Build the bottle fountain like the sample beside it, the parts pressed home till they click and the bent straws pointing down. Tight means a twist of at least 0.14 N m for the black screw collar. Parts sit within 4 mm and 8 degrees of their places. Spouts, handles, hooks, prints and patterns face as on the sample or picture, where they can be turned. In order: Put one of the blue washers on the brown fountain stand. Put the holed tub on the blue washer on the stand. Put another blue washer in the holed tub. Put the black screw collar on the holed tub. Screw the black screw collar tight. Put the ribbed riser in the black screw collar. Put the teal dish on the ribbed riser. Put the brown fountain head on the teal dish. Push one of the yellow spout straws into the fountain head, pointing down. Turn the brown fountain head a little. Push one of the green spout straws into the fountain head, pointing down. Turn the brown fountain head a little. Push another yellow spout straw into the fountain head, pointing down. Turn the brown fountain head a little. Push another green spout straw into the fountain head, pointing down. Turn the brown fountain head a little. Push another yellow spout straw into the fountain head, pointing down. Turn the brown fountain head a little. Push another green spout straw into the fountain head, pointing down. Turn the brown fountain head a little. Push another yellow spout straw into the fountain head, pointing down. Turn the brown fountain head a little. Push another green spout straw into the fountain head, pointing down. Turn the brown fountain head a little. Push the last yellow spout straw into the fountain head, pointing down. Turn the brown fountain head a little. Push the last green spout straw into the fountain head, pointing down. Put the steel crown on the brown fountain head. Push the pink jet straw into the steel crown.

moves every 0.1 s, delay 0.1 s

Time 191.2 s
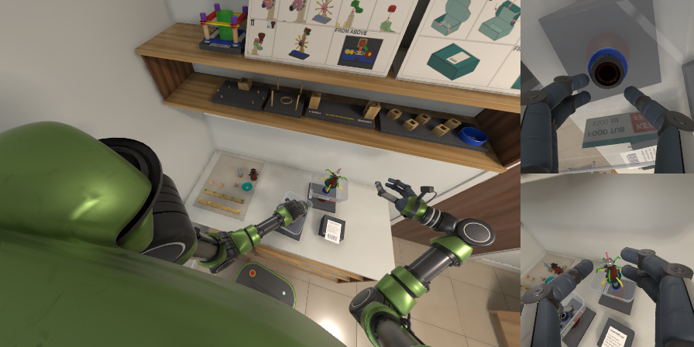C557 R614639328481534592598512516032t500475645i512524647m488524647e576650231 L546734330499600500574501567041t500529646i512470646m488472647e463655272

L499499500500481499500i500502500
L500498502500465499500
L500498503500449500500
L500498503500439500500
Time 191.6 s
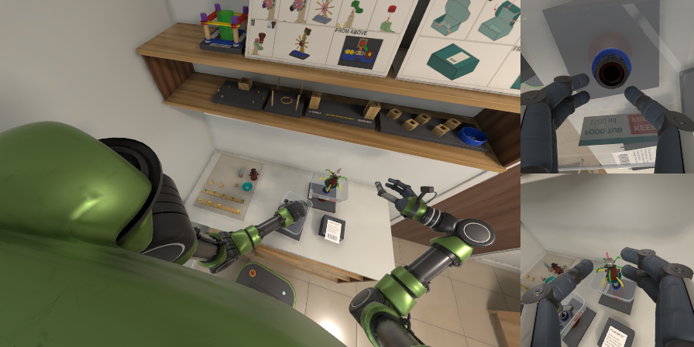C557 R614639328481534592598512516032t500475645i512524647m488524647e576650232 L546734330500600499562501578041t500530646i512471646m488472647e464655273

L500498502501432500500
L500498501502430500500t500498500m500501500
L499498501502442500500t500499500i500505500m500505500
L496499500501463501500
